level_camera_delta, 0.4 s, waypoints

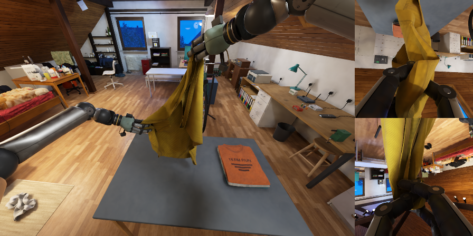R 69 67 530, -55 43 71, -79 0 -61, 0, tips 0 2 141, 23 -15 138, 0 18 150, -23 -10 140. L -162 437 523, 88 45 14, -16 -1 99, 0, tips 0 2 142, 23 14 139, 0 -13 150, -23 14 139. Base. Head 3 35. Camera 862, 0 58 82, 100 0 0

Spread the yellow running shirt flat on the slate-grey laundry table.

R537532492492494494500t500520485i500500500m500471488r500498498 L456456503500500500500t500479485i500500500m500529486r500501499 B500500500 E500500
